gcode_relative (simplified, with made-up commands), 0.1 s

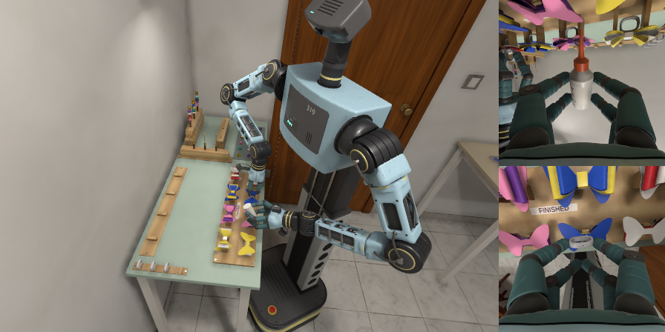R 161 -161 105, 2 -3 -100, -57 -82 2, 30, tips 18 -24 131, 19 22 131, -19 5 131, -19 -7 131. L 252 -8 155, 60 -74 -31, 78 63 0, 27, tips 19 21 131, 19 -22 131, -19 -22 131, -19 21 131. Base. Camera 600 570 963, -37 -67 -65, -90 43 7

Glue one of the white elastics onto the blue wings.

T1 G91 G1 X-0.9 Y-0.1 Z-5.4 A0.0 B0.0 C0.0 S14.8
T2 G91 G1 X0.0 Y0.0 Z0.0 A0.0 B0.0 C0.0 S12.5
